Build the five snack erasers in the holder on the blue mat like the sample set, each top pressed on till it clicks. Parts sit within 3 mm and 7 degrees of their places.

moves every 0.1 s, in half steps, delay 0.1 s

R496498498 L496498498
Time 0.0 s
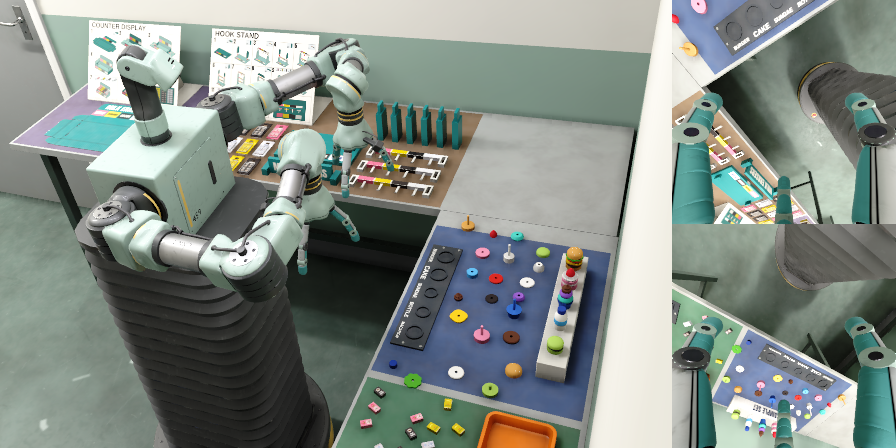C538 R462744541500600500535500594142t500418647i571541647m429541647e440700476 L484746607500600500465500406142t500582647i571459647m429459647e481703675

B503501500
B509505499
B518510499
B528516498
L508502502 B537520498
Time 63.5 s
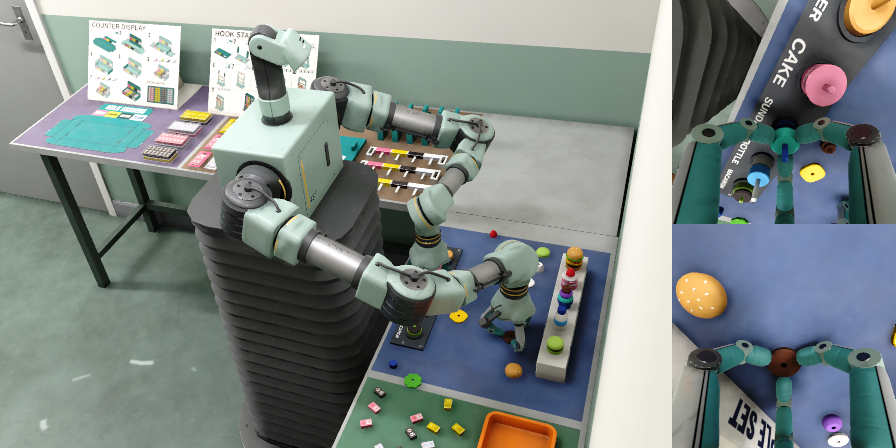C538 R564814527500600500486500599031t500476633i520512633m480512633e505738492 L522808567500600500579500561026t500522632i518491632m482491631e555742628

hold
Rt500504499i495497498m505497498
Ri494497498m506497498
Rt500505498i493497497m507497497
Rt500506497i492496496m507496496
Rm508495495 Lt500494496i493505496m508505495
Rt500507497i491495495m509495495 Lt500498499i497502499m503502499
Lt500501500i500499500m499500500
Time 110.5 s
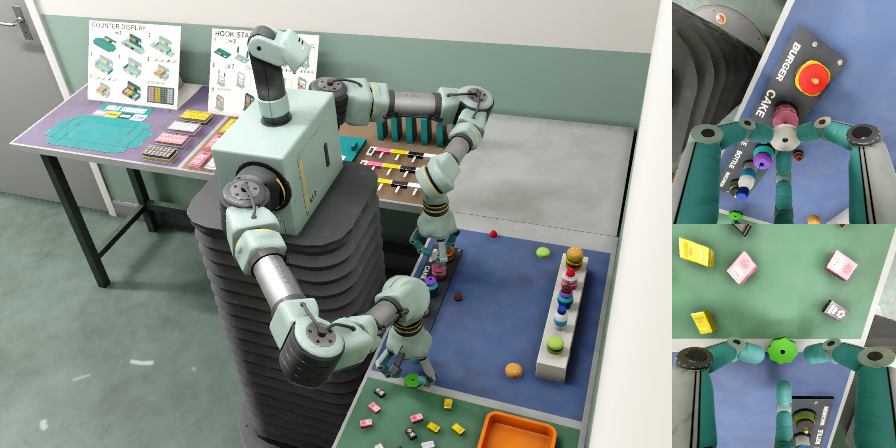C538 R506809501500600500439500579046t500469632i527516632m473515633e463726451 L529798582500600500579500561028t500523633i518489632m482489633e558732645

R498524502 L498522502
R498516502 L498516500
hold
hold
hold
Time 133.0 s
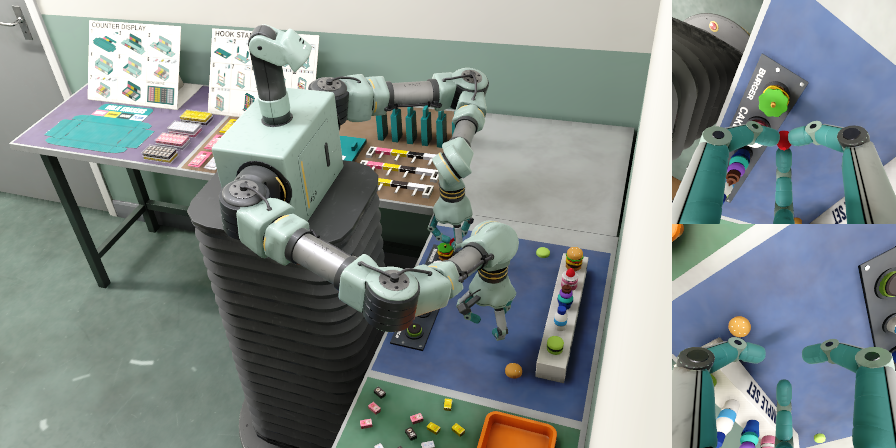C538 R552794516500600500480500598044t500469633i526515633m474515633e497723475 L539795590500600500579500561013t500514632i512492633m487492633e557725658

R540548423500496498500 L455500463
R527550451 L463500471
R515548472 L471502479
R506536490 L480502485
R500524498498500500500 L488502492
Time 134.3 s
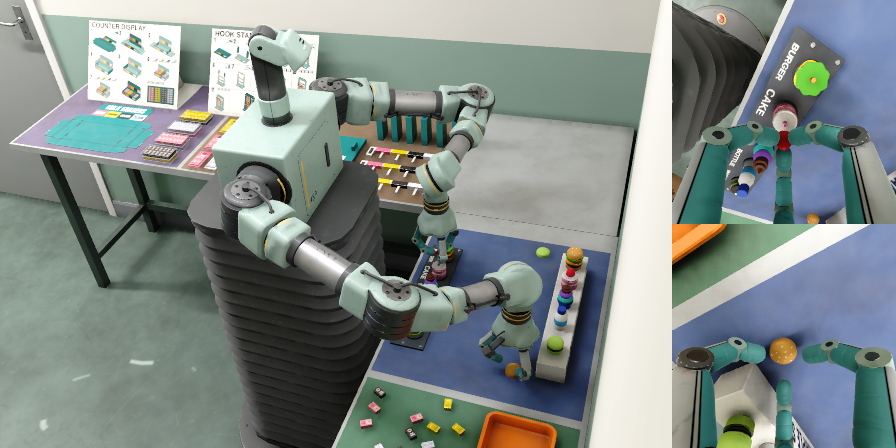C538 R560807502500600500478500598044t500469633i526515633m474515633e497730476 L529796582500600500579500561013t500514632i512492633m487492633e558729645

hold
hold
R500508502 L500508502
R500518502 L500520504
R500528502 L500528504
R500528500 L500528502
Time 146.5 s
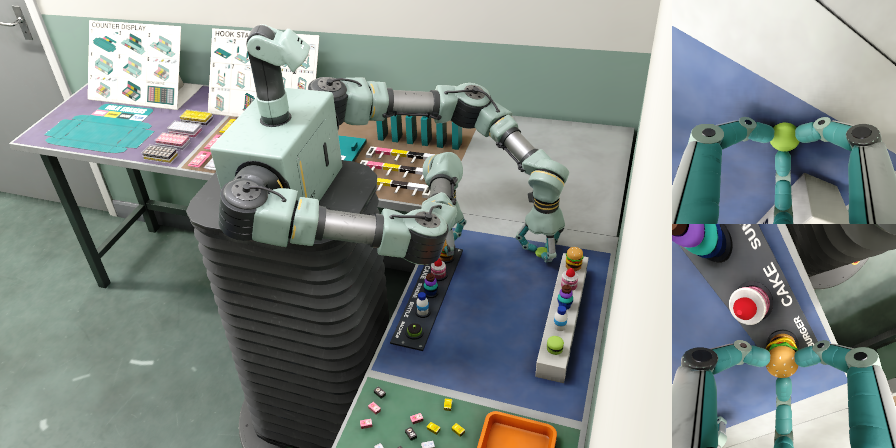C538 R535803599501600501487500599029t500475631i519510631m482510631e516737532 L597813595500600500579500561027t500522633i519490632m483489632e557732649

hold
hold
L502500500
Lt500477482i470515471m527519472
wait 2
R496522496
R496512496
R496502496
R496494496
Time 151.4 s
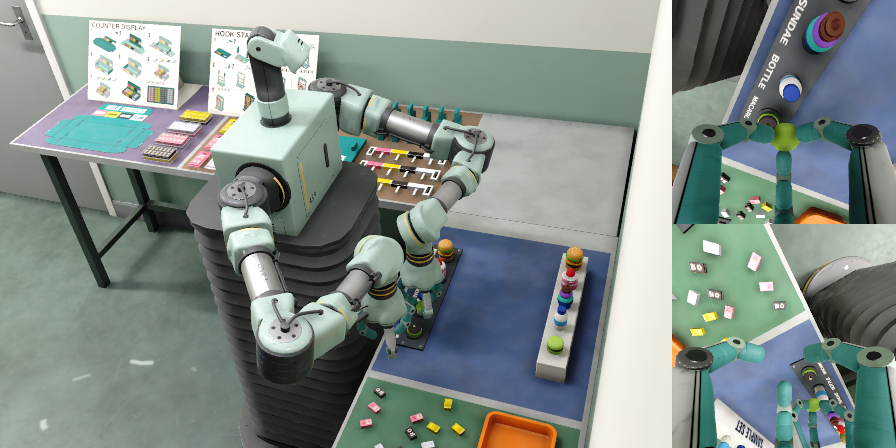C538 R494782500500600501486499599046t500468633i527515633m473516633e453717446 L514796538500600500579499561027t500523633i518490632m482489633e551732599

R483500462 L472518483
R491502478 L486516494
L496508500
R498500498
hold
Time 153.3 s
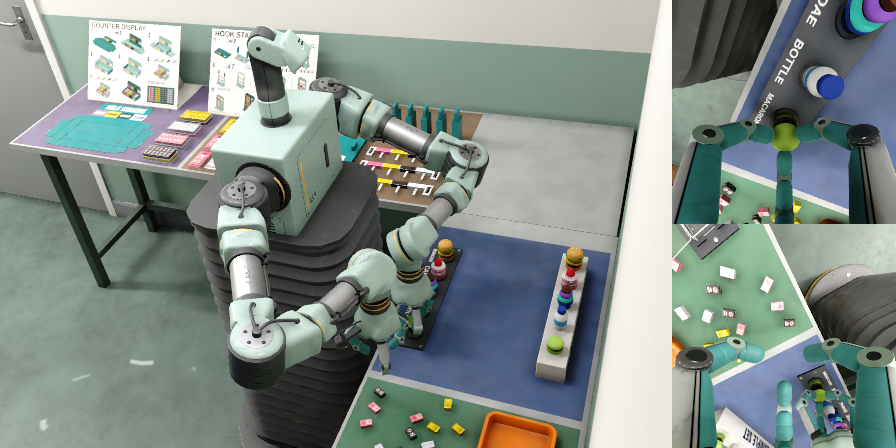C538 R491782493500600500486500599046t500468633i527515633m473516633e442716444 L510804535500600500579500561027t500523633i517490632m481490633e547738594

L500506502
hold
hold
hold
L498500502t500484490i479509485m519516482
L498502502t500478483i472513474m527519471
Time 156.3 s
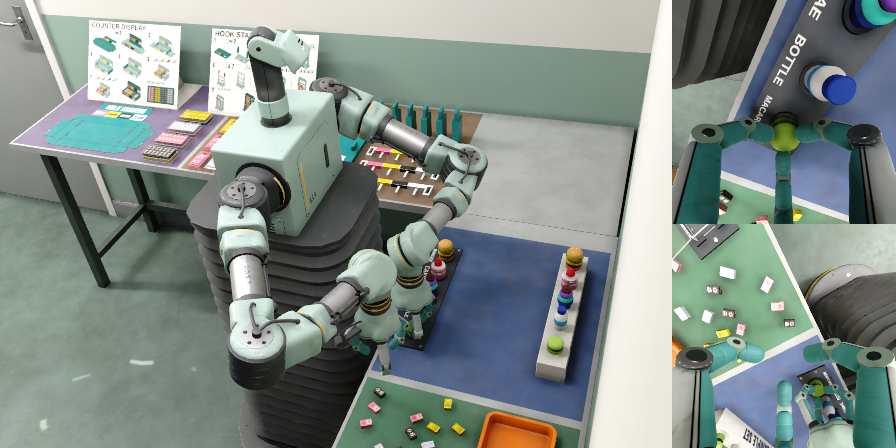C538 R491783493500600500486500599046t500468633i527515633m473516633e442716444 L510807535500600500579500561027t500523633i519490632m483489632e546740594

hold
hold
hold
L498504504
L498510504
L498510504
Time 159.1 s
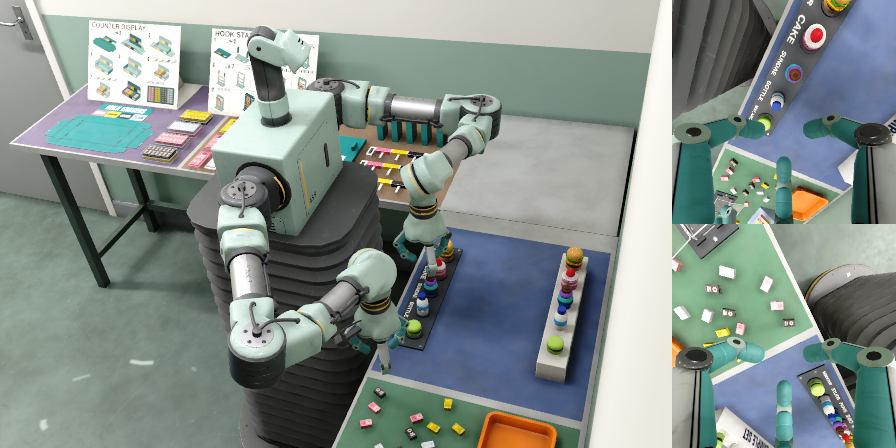C538 R491782493500600500486500599046t500468633i527515633m473516633e442716444 L521774553500600500579500561046t500531633i527485632m473484633e557718611

L517502532
L509504520
hold
hold
hold
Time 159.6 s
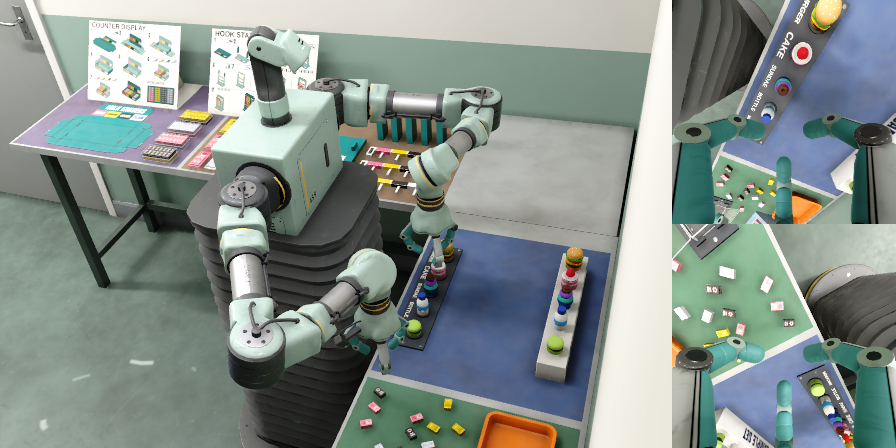C538 R491782493500600500486500599046t500468633i527515633m473516633e442716444 L524775559500600500579500561046t500531633i527485632m473484633e559717619

hold
hold
hold
hold
hold
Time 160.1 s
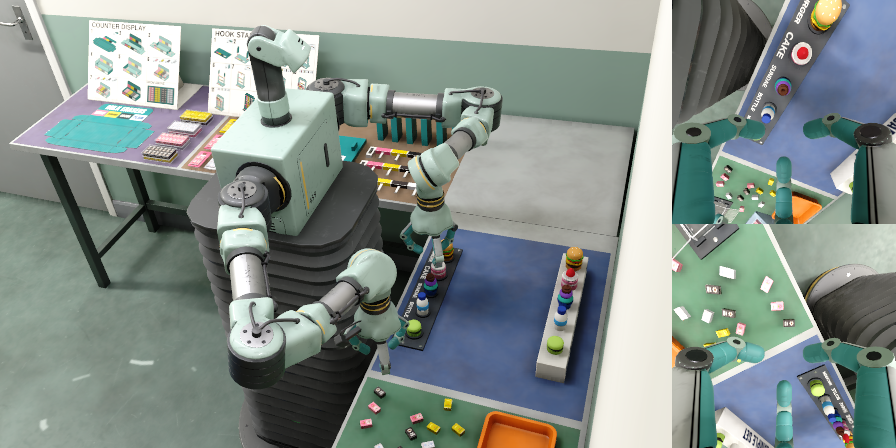C538 R491782493500600500486500599046t500468633i527515633m473516633e442716444 L524775559500600500579500561046t500531633i527485632m473484633e559717619

hold
hold
hold
hold
hold
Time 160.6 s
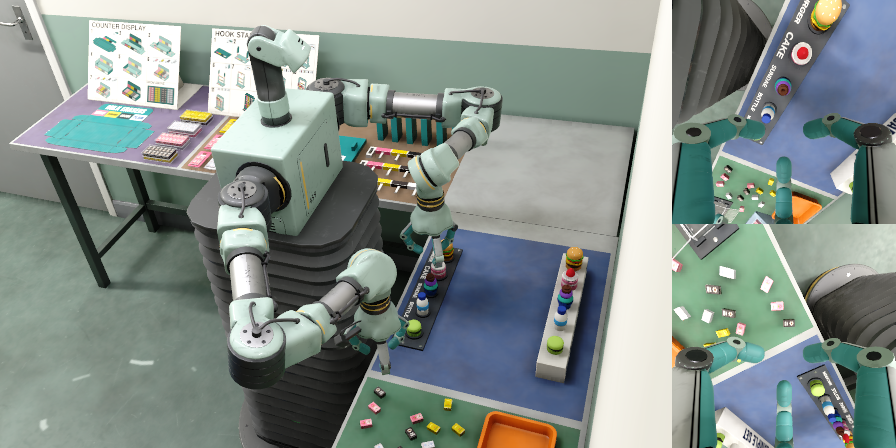C538 R491782493500600500486500599046t500468633i527515633m473516633e442716444 L524775559500600500579500561046t500531633i527485632m473484633e559717619

done
